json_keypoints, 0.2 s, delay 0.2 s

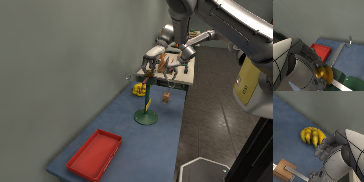R 492 -344 190, 0 0 -100, 100 -1 0, 36, tips 14 25 134, 26 77 135, 7 77 135, -10 43 71. L 582 -24 338, 1 1 -100, -55 -84 -1, 25, tips 15 -29 134, 26 -70 135, 7 -70 135, -11 -47 60. Base. Camera 387 704 616, 30 -82 -48, -93 -36 3
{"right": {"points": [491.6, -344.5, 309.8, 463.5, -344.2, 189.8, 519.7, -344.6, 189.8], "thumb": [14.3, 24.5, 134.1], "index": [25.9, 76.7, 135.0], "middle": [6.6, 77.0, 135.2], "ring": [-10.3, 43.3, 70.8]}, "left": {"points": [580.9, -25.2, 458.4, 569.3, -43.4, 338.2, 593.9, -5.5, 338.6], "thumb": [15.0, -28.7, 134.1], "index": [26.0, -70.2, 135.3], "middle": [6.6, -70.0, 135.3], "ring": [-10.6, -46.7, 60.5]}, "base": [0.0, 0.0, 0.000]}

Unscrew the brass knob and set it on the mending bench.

{"right": {"points": [491.6, -343.9, 310.0, 463.5, -343.8, 190.0, 519.5, -344.2, 190.0], "thumb": [14.1, 24.7, 134.2], "index": [25.9, 76.9, 135.1], "middle": [6.6, 77.2, 135.3], "ring": [-10.3, 43.3, 70.9]}, "left": {"points": [581.8, -24.6, 458.8, 564.2, -40.7, 338.8, 598.5, -6.8, 338.9], "thumb": [15.0, -27.7, 134.1], "index": [26.0, -71.2, 135.3], "middle": [6.6, -71.0, 135.3]}, "base": [-0.1, -0.1, 0.000]}
